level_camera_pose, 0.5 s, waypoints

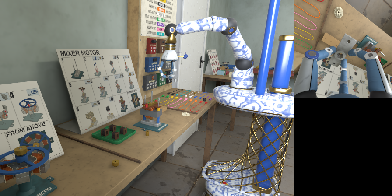R 129 174 1208, -1 100 0, -51 0 -86, 32, tips 0 -29 146, 16 14 144, -17 14 144. Base. Camera 412, 1 25 97, 100 -3 0
R532543552499600500449500414032t500500500i500500500m500500500 B500500500

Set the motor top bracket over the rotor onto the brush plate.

R532543552499600500449500414017t500513495i495493497m505493497 B499535500
